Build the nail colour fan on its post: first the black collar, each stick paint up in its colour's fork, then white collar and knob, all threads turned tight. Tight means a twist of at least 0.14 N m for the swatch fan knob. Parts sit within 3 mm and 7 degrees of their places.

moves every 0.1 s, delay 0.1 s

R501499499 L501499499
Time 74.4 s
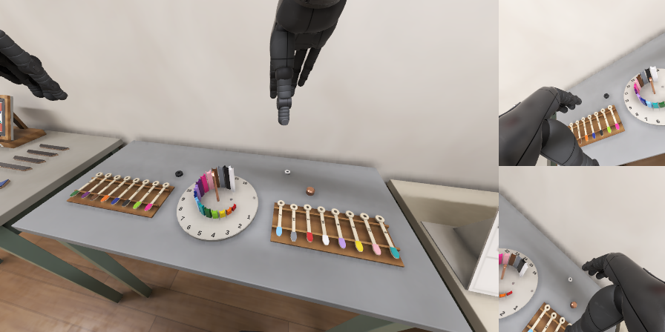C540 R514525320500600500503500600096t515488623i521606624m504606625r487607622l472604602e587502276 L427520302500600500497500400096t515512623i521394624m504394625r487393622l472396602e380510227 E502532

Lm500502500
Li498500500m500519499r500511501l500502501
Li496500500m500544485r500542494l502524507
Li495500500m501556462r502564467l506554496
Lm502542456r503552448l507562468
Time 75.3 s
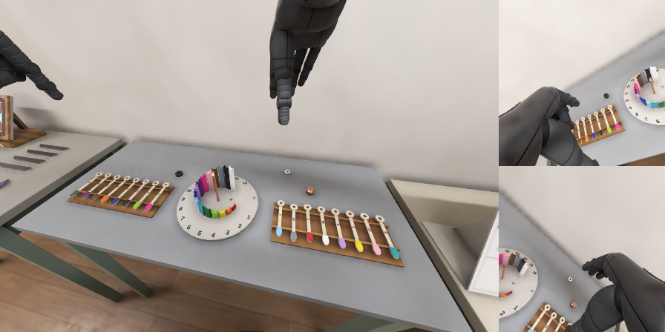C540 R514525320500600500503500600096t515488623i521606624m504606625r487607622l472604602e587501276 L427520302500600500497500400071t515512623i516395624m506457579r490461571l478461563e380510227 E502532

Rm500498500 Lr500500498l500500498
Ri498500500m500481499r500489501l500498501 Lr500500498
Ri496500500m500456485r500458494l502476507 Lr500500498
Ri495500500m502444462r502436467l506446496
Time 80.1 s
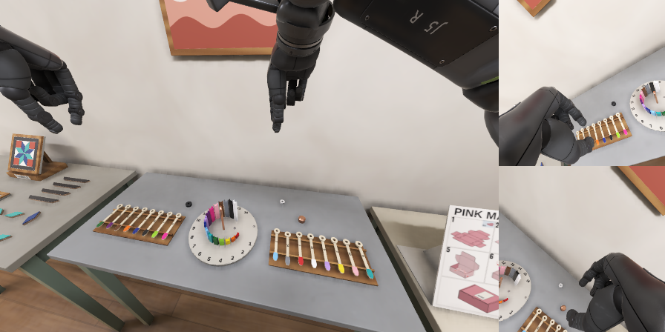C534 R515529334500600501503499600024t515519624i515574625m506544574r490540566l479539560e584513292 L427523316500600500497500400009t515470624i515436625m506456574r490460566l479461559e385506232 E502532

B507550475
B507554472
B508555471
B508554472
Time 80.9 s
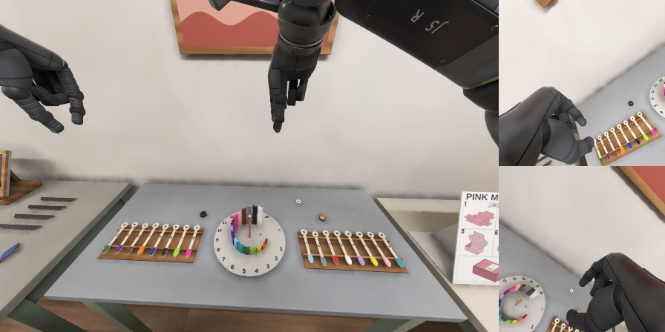C534 R516529334500600500503500600024t515519624i515574625m506544574r490540566l479539560e588513291 L428523316501600500497500400009t515470624i515436625m506456574r490460566l479461559e389506231 E502532

hold
hold
hold
hold
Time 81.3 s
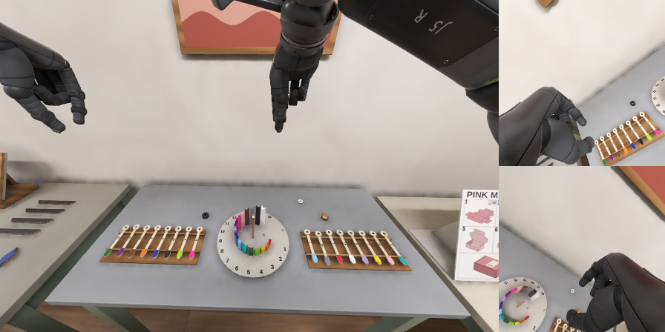C534 R516529334500600500503500600024t515519624i515574625m506544574r490540566l479539560e586513291 L429523316500600500497500400009t515470624i515436625m506456574r490460566l479461559e386505232 E502532

hold
hold
hold
hold
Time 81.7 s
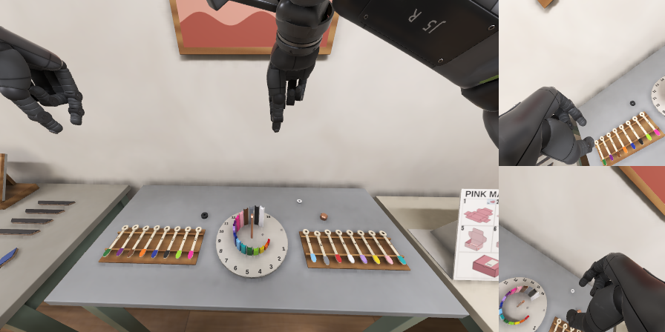C534 R515529334500600500503500600024t515519624i515574625m506544574r490540566l479539560e585513291 L427523316501600500497500400009t515470624i515436625m506456574r490460566l479461559e385506232 E502532

R504499499
hold
hold
E500503
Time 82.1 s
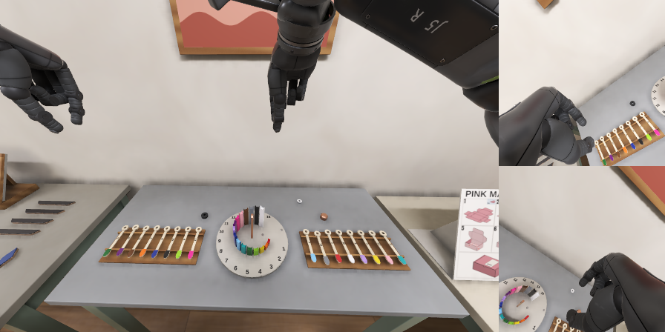C534 R515529334500600500503500600024t515519624i515574625m506544574r490540566l479539560e585513291 L427523316500600500497500400009t515470624i515436625m506456574r490460566l479461559e385506232 E502532

E497520
E493545
E490565
E490566
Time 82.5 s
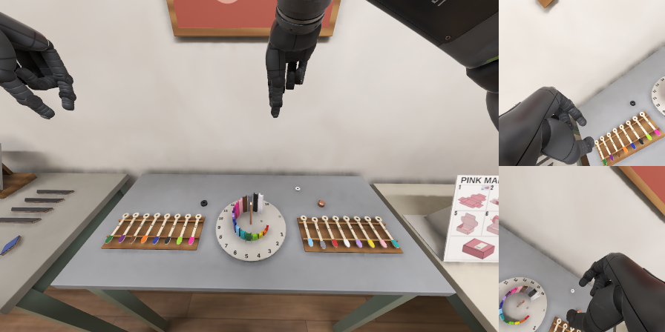C540 R514527335500600500502500600024t515519624i515574625m506544574r490540566l479539560e584511293 L426521315501600500498500400009t515470624i515436625m506456574r490460566l479461559e385504231 E502537

E493546
hold
hold
hold
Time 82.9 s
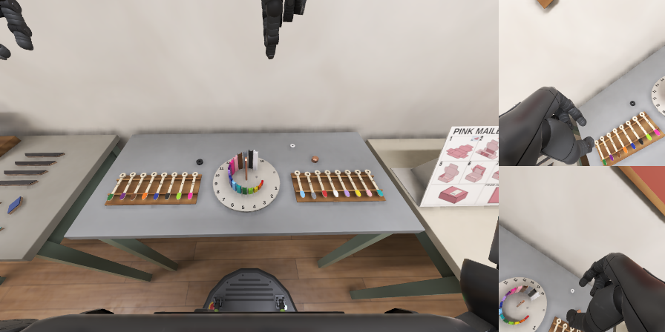C551 R511523337500600500499500600024t515519624i515574625m506544574r490540566l479539560e582507297 L424517315500600500501500400009t515470624i515436625m506456574r490460566l479461559e385500230 E500548

hold
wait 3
R500500500500500501500
R498502498498499503500
R494504496496499506500e503503501
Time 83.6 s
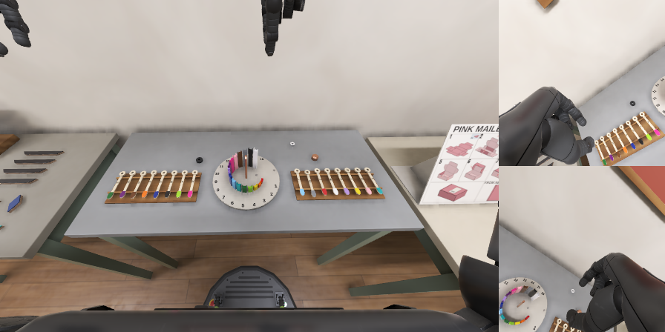C551 R510523337499600499499501600024t515519624i515574625m506544574r490540566l479539560e582507297 L424517315500600500501500400009t515470624i515436625m506456574r490460566l479461559e385500230 E500549

R491506494495498509500e505503500
R487507492493498513500e507504500
R484507489490498516500e509506501
R480507485487498520500e510507501
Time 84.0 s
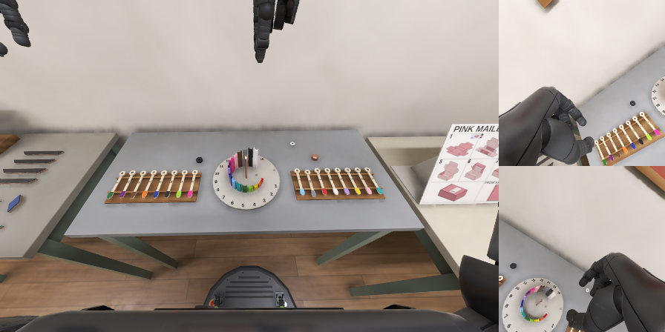C551 R505525334486599492496508600024t515519624i515574625m506544574r490540566l479539560e584508297 L424517315501600500501500400009t515470624i515436625m506456574r490460566l479461559e385500230 E500549

R478505481484498522500e511509501
R476502478481499525500e513511501
R475497475478501528500e514512501
R475491473474502531500e516512500
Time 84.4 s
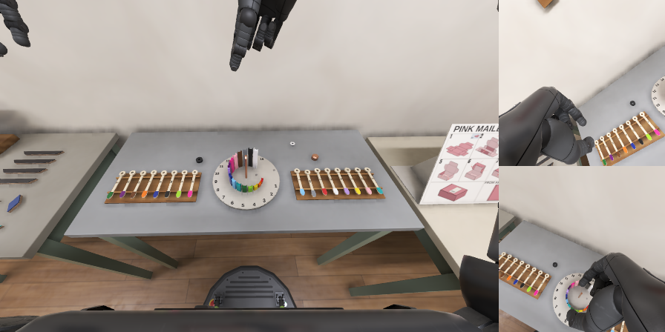C551 R495526325458586470489528595024t515519624i515574625m506544574r490540566l479539560e587511298 L424517315501600500501500400009t515470624i515436625m506456574r490460566l479461559e385500230 E500549

R477484472470504532500e517514500
R480475473465506534500e518514499
R484467476461508535500e519517499
R490459482457509535500e520518498
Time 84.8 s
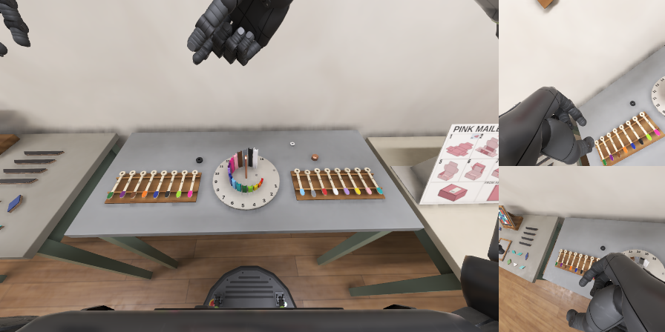C551 R484518314427543447476557579024t515519624i515574625m506544574r490540566l479539560e594516298 L424517315501600500501500400009t515470624i515436625m506456574r490460566l479461559e385500230 E500549

R497453491452511535500e520520498
R505449502447512535500e521519496
R513450515444513534500e522519494
R521455529441513533500e520519494
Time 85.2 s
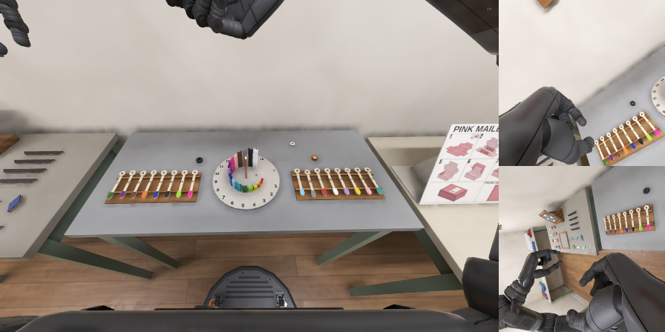C551 R483497312416471455453580538024t515519624i515574625m506544574r490540566l479539560e601523297 L424517315501600500501500400009t515470624i515436625m506456574r490460566l479461559e385500230 E500549

R529463541438513532500e520520493
R537475552436513531500e521522492
R543490559435513529500e520521491
R546507563434513528500e519519490
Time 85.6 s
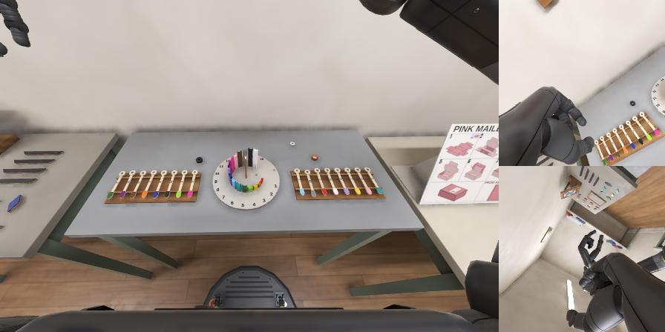C551 R497482334440425526420557481024t515519624i515574625m506544574r490540566l479539560e611532293 L424517315501600500501500400009t515470624i515436625m506456574r490460566l479461559e385500230 E500549

R548524563434514527500
R549542559434514526500
R548557551435514525500e516518488
R546569540436515524500
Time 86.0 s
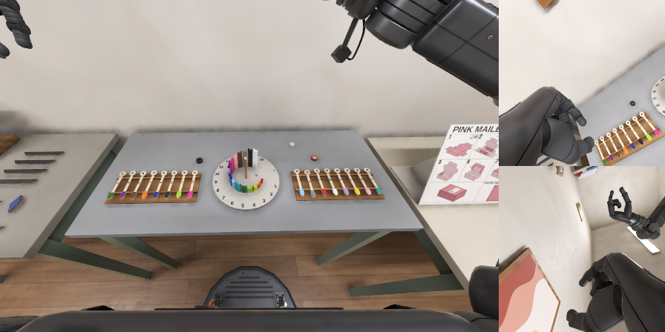C551 R514495357469455584405508469024t515519624i515574625m506544574r490540566l479539560e616536290 L424517315500600500501500400009t515470624i515436625m506456574r490460566l479461559e385500230 E500549

R542577527439515521500
R539580513442516519500
R535583500443516517500
R530580487446515515500e511512487
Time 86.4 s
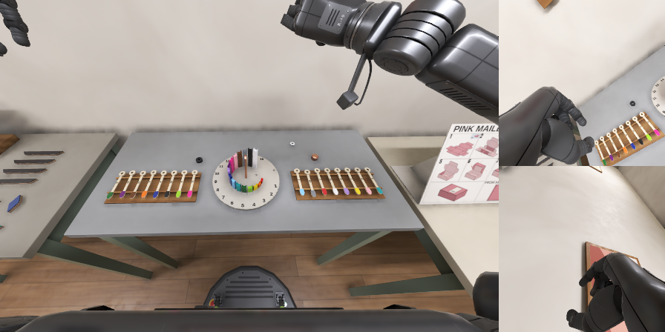C551 R531527367491527596406467501024t515519624i515574625m506544574r490540566l479539560e622542284 L424517315500600500501500400009t515470624i515436625m506456574r490460566l479461559e385500230 E500549

R527575477450515512500e510512488
R523568470454514509500
R520560465458513507500
R517551463462512505500
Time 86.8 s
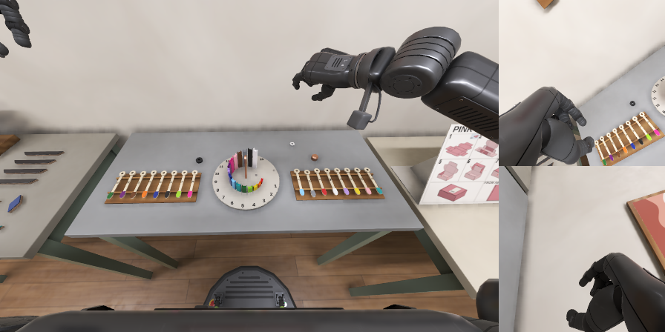C551 R541559357498580561416466542024t515519624i515574625m506544574r490540566l479539560e626547279 L424517315500600500501500400009t515470624i515436625m506456574r490460566l479461559e385500230 E500549

R515542463466511504500
R512534464470509503500
R510527467474508502500
R508520472479506500500
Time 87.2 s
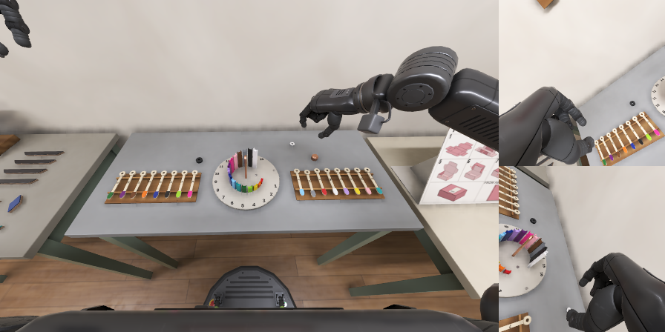C551 R547575341499598521424486564024t515519624i515574625m506544574r490540566l479539560e629549275 L424517315500600500501500400009t515470624i515436625m506456574r490460566l479461559e385500230 E500549

R506514479484505500500
R504509485489503500500
R502505492494502500500
R501502497
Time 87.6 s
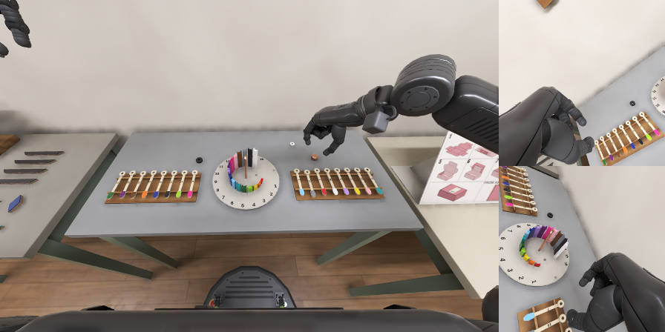C551 R549581332500600501429499570024t515519624i515574625m506544574r490540566l479539560e630549273 L424517315500600500501500400009t515470624i515436625m506456574r490460566l479461559e385500230 E500549

R501500499499500500500
R500499500
hold
hold
hold
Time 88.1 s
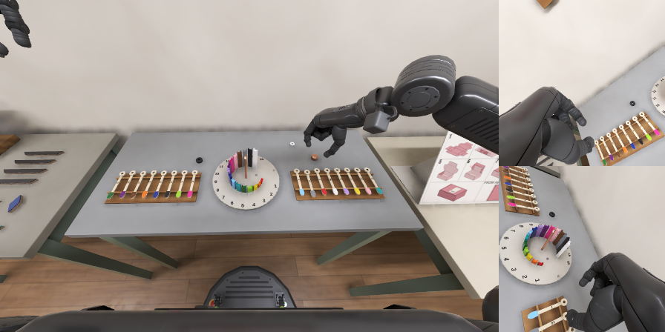C551 R549581331500600500429500570024t515519624i515574625m506544574r490540566l479539560e630549273 L424517315500600500501500400009t515470624i515436625m506456574r490460566l479461559e385500230 E500549

hold
R499500501
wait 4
L498500500
L494501500500499499500
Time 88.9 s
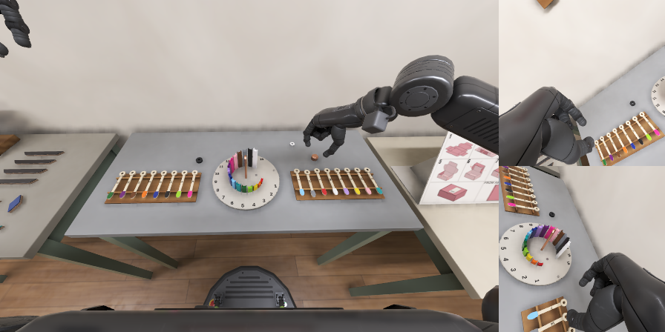C551 R549581332500600500429500570024t515519624i515574625m506544574r490540566l479539560e630549273 L424517315500600500501500400009t515470624i515436625m506456574r490460566l479461559e385500230 E500549

L488503499501498499500
L483505498501497498500e493510491
L477509498501497497500e491513488
L473511497501497496500e489517487
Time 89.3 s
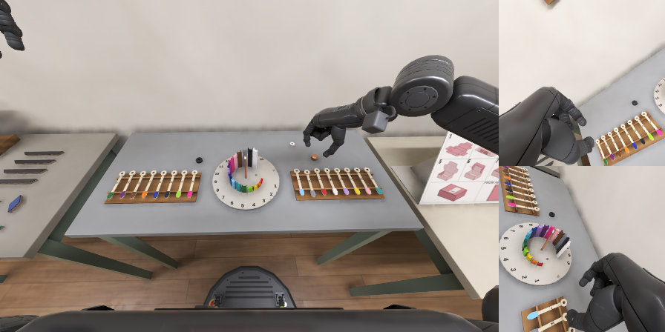C551 R549581332500600500429500570024t515519624i515574625m506544574r490540566l479539560e630549273 L420518315502600501503501400009t515470624i515436625m506456574r490460566l479461559e382502229 E500549

L470515497502497496500e485523488
L469520497502497495500e484527488
L469525499501497494500e483530489
L471530500500498494500e483534492
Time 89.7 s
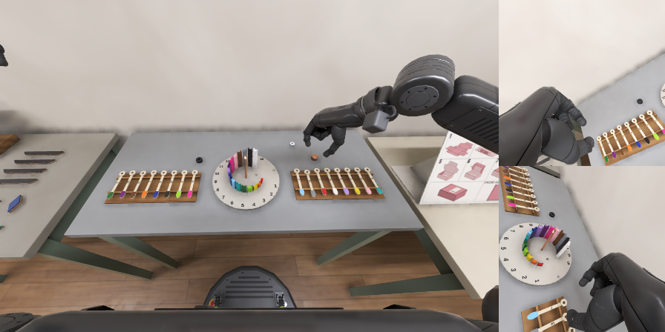C551 R549581332500600500429500570024t515519624i515574625m506544574r490540566l479539560e630549273 L409524314508600503507503400009t515470624i515436625m506456574r490460566l479461559e377511224 E500549

L476534502500500494500e483537495
L482539504500502494500e484540498
L490541507500504494500e485541503
L498544510500506494500e486543509
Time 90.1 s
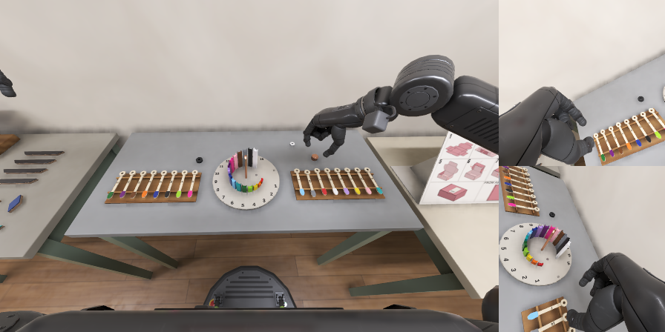C551 R549581332500600500429500570024t515519624i515574625m506544574r490540566l479539560e630549273 L399537314517599504508503400009t515470624i515436625m506456574r490460566l479461559e371525222 E500549

L508544514500509495500e488542514
L517543517500511496500e491539522
R501500501 L527542519500513497500e493537527
L535537520500515498500e496533531
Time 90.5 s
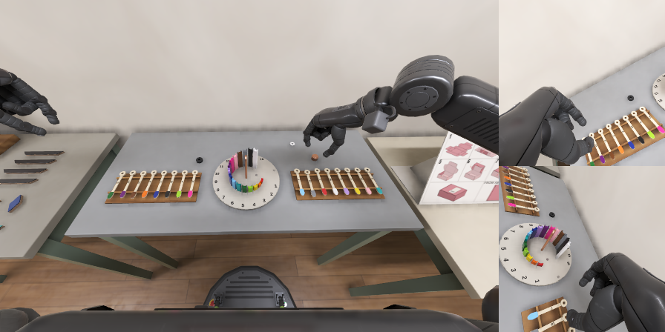C551 R549581332500600500429500570024t515519624i515574625m506544574r490540566l479539560e631549273 L402556320525597501495502400009t515470624i515436625m506456574r490460566l479461559e366545230 E500549

L542533519501516500500e499529535
L546529517501517501500
L550525515502518503500e504524541
Re500503501 L551521513503518504500e506510538
